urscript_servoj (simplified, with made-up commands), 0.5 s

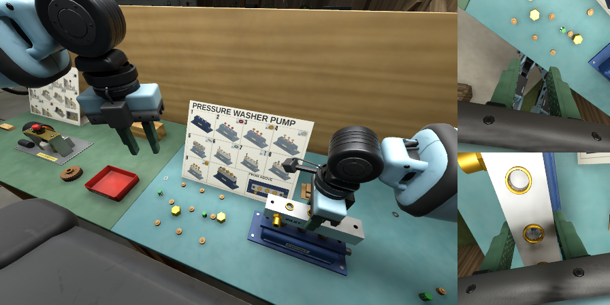R joints 113 30 -95 114 91 -86 -7, 413 -92 149, 1 0 -100, 100 0 1, 44. L joints 151 63 -106 126 117 -97 87, 348 281 314, 0 -1 -100, 43 -90 0, 32. Torso joints 463. Base. Camera 156 28 546, 69 25 -68, 34 -94 0
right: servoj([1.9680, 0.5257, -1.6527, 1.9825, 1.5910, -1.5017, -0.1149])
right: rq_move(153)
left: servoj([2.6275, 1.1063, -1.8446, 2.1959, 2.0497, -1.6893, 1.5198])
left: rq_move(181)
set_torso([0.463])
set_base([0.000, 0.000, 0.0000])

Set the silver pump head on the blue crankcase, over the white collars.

right: servoj([1.9460, 0.5236, -1.6704, 1.9828, 1.5617, -1.4831, -0.1116])
right: rq_move(182)
left: servoj([2.6289, 1.1073, -1.8441, 2.1972, 2.0502, -1.6901, 1.5202])
set_base([0.000, 0.000, 0.0001])
